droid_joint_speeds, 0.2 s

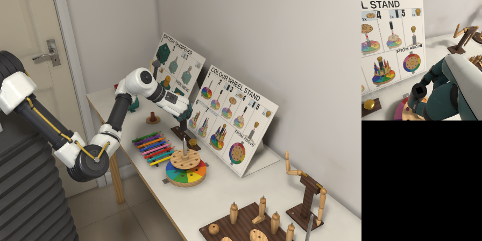R joints 4 37 114 2 -91 92, 451 -462 1038, 38 8 -92, 22 -97 1, 10, tips 15 29 124, 15 64 125, 7 45 63, -10 43 56, -22 42 51. Torso joints 451. Base. Camera -478 -1055 1746, 70 45 -55, 52 -86 -5

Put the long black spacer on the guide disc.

[-0.63, 0.83, 0.25, 0.52, 0.24, 0.75, 1.00, 0.000, 0.000, 0.000, 0.000, 0.000, 0.000, 0.000, 0.000, 0.000, 0.000, 0.000, 0.000, 0.000, 0.000, 0.000, 0.000, 0.000, 0.000, 0.00]
